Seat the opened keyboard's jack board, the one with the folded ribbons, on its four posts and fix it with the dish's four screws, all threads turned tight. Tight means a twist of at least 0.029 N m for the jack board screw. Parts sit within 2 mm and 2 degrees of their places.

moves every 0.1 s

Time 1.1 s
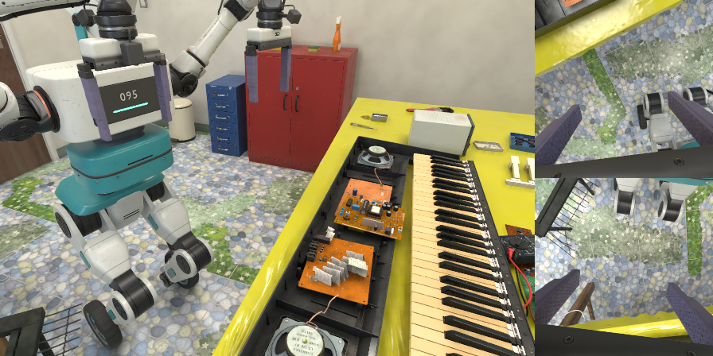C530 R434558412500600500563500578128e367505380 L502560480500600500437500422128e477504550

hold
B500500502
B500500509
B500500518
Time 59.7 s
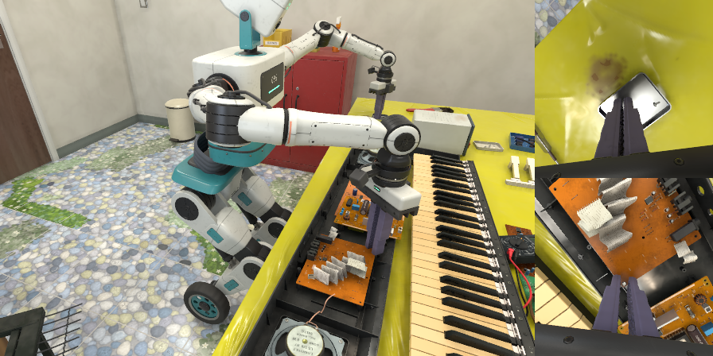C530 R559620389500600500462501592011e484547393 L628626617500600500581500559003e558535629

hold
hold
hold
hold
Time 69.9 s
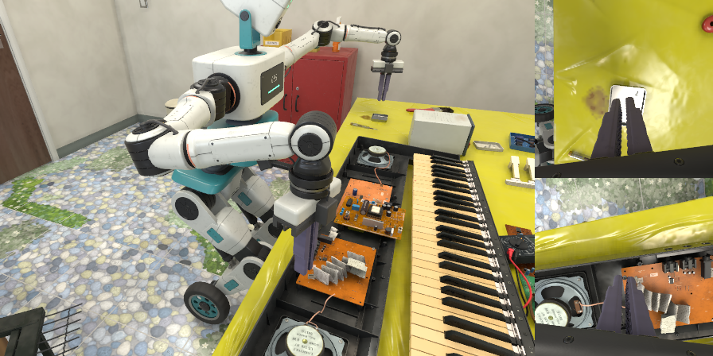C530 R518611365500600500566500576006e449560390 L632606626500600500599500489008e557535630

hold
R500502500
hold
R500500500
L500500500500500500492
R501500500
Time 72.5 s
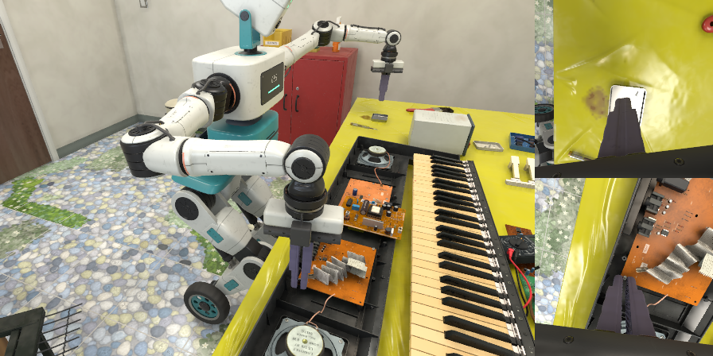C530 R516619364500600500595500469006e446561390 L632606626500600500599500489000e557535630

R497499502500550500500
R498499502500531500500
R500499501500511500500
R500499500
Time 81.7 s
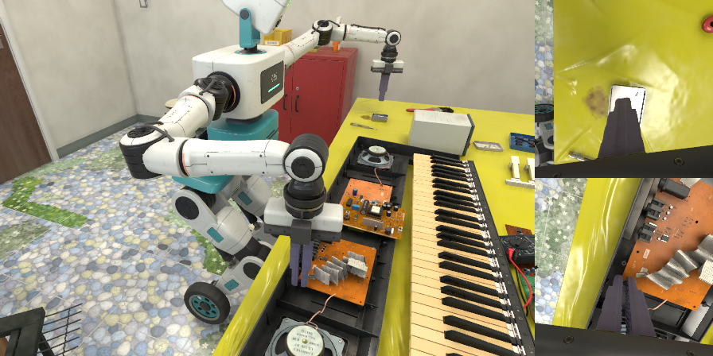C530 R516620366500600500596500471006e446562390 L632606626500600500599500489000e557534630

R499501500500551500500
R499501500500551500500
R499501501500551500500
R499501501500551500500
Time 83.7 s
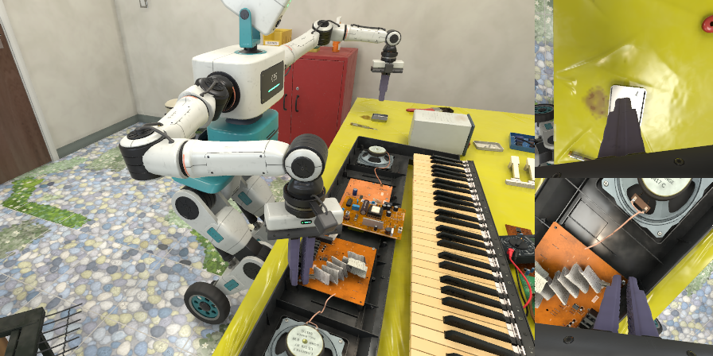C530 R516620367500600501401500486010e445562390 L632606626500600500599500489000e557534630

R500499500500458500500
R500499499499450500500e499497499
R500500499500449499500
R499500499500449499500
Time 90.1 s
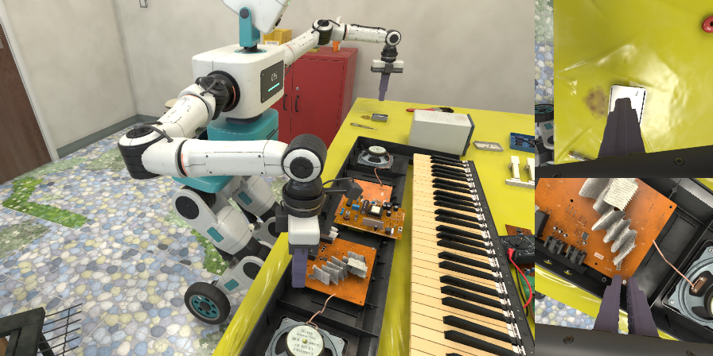C530 R516620366500600501506501400010e445562390 L632606626500600500599500489000e557534630

R500500499499449500500
R501500499500449500500
R501500499500449500500
R501500499500449500500
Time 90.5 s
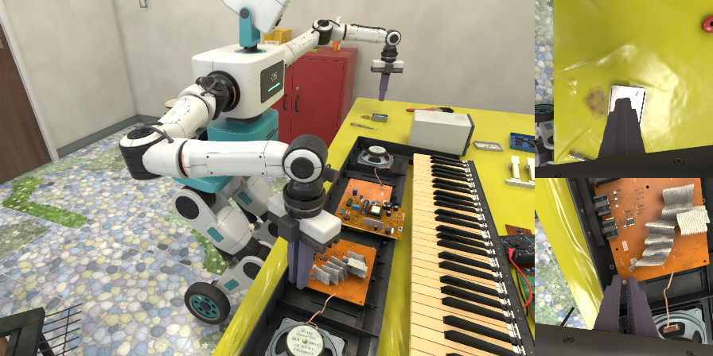C530 R516620366500600500575500434010e445562390 L632606626500600500599500489000e557534630

R501500499500449500500
R501500500500449500500e501498499
R501500500500449500500
R502500500500449500500
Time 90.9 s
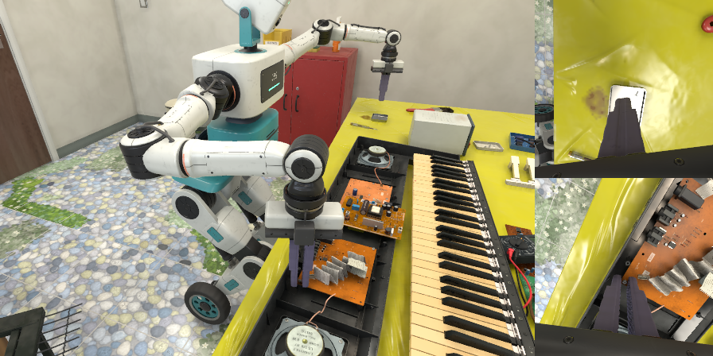C530 R516620365501600500600499506010e446562390 L632606626500600500599500489000e557533630

R501501500500449500500
R501500501499449500500
R501499501499452500500
R501500500500470500500
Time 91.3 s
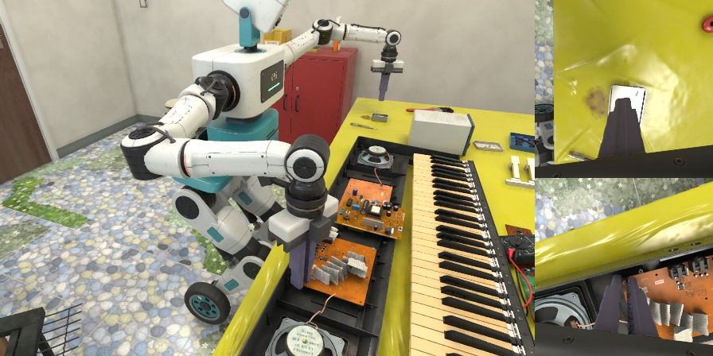C530 R517620366500600500568500573010e446562390 L632606626500600500599500489000e557533630

hold
R500500500
hold
R500500500500500500496
R500500500
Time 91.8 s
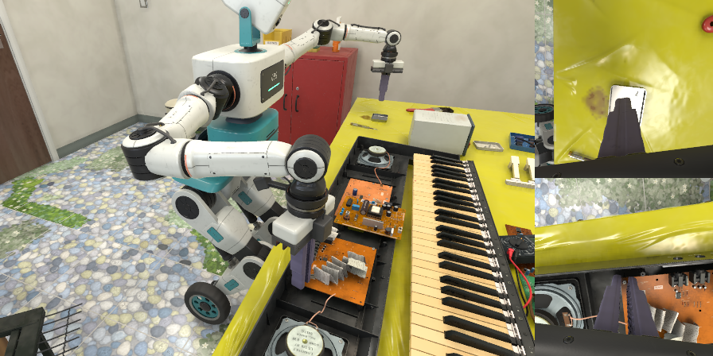C530 R517620366500600500561500579010e446562390 L632606626500600500599500489000e557534630

hold
hold
R500500500500504500500
R499500500500522500500
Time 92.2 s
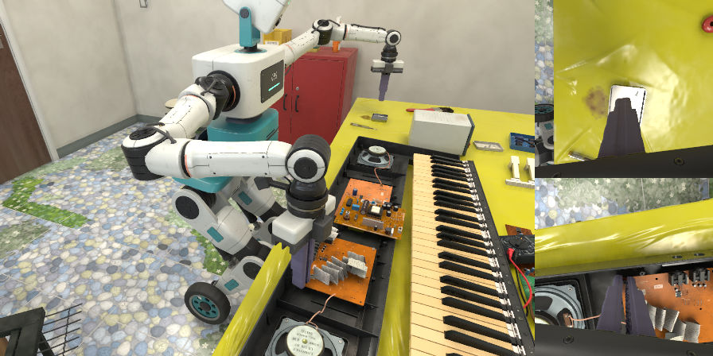C530 R517620366500600500563500577006e446562390 L632606626500600500599500489000e557534630

R499500499500541500500
R499500499500549500500
R499500499500551500500
R498500500500551500500
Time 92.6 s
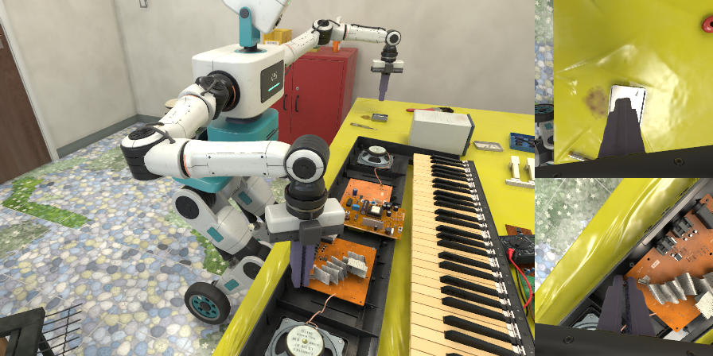C530 R517620366500600500598500519006e446562390 L632606626500600500599500489000e557533630

R498499500500551500500
R498499500501551500500
R499499500501551500500
R499499501500551500500
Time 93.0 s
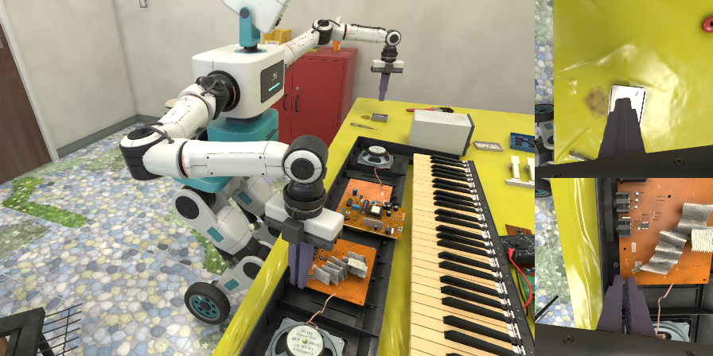C530 R516620366500600501577500437006e445562390 L632606626500600500599500489000e557534630

R499499501500551501500
R499499501500551500500
R499499501500551500500
R499499501500551500500
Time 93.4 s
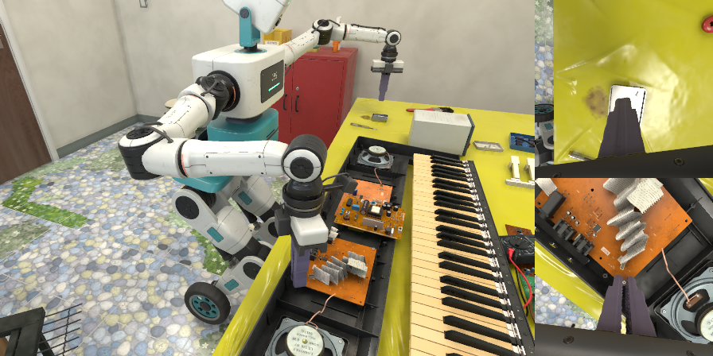C530 R516620366500600500510500401006e445562390 L632606626500600500599500489000e557533630

R500499501500551500500
R500499501500551500500
R500499501500551500500
R500499501500551500500
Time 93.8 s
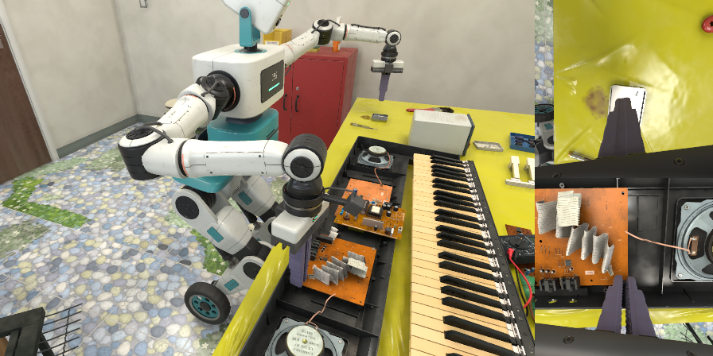C530 R516620367501600500437500422006e445562390 L632606626500600500599500489000e557533630

R500499501500551500500
R501499501501551500500
R501499501501548501500
R500499500500530501500
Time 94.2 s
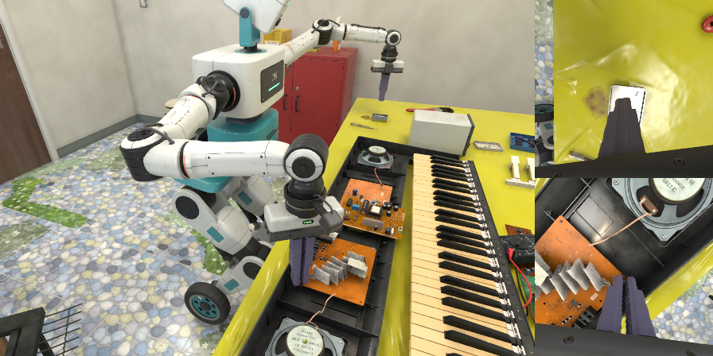C530 R516620367500600501401500483006e445563390 L632606626500600500599500489000e557533630

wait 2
R500499500500500500500
hold
R500499500500500500504
hold
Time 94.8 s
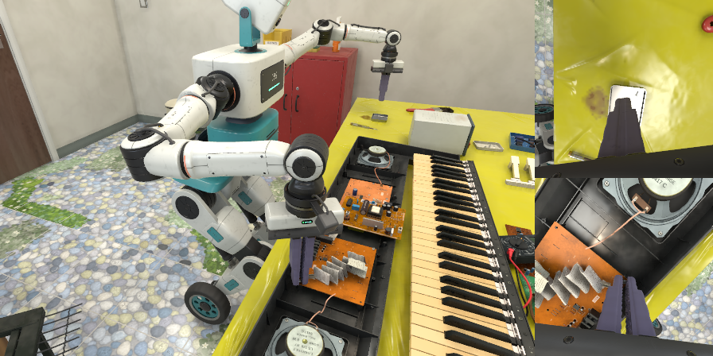C530 R516620367500600501401500486006e446563390 L632606626500600500599500489000e557533630

R499499500500496500500
R499499500500478500500
R499500500500459500500
R499501500500451500500
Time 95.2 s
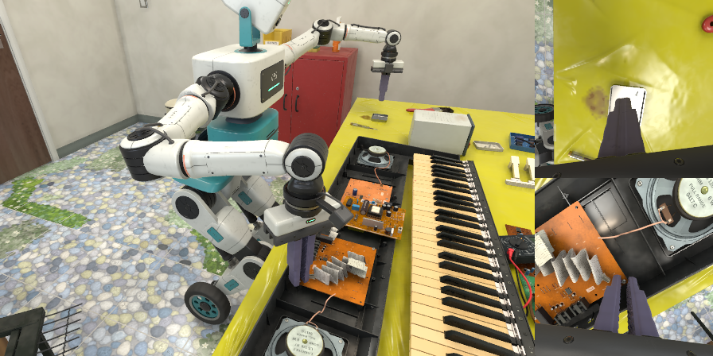C530 R516620367500600500415500447010e445563390 L632606626500600500599500489000e557533630

R499500499500449500500
R500500499500449500500
R500500499500449499500e497495499
R499500499500449499500
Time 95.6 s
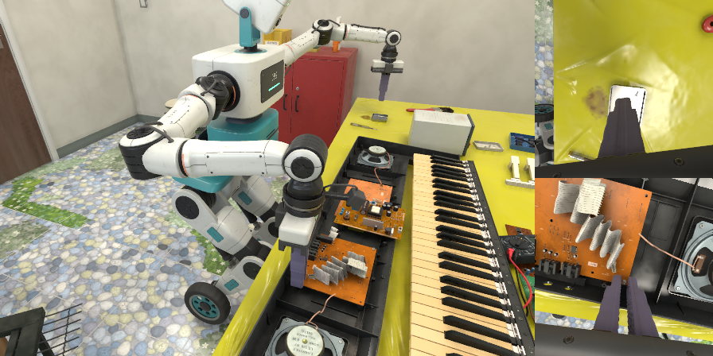C530 R516620366500600501477501403010e445562390 L632606626500600500599500489000e557534630

R500499499499449500500
R500501499499449500500
R500501499500449500500
R500500499500449500500
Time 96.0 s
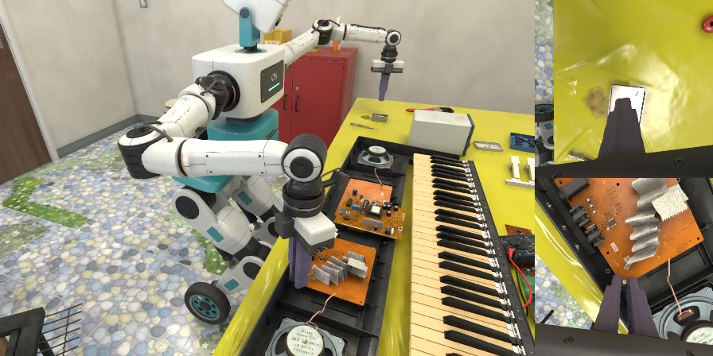C530 R516620366500600500552500415010e445562390 L632606626500600500599500489000e557534630

R501500499500449500500
R501500499500449500500
R501500499500449500500
R501500500500449500500
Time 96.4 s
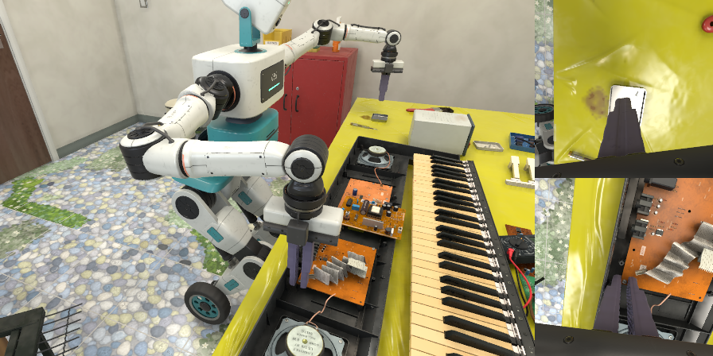C530 R516620366500600500597500477010e445562390 L632606626500600500599500489000e557534630

R501500500500449500500
R502500500500449500500
R502500500499449500500
R501500501499449500500
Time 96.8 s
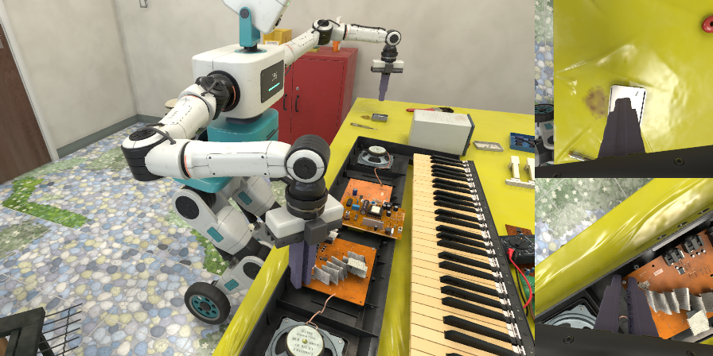C530 R517620366500600500585500552010e446563390 L632606626500600500599500489000e557534630

R500500501500452500500
R500501500500471500500
R500502500500490500500
R500501500
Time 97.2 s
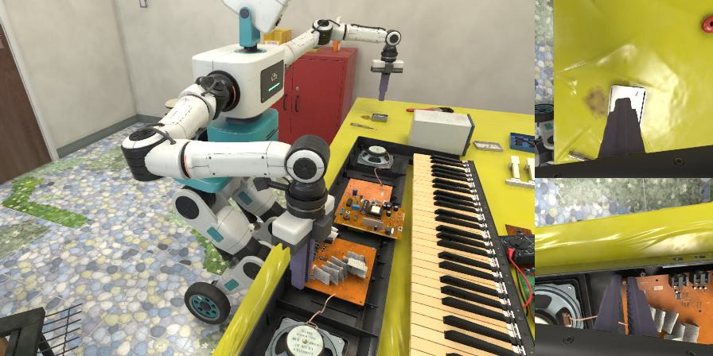C530 R517620366500600500561500579010e446563390 L632606626500600500599500489000e557534630

hold
hold
R500501500500501500490
hold
R500501500500500500500
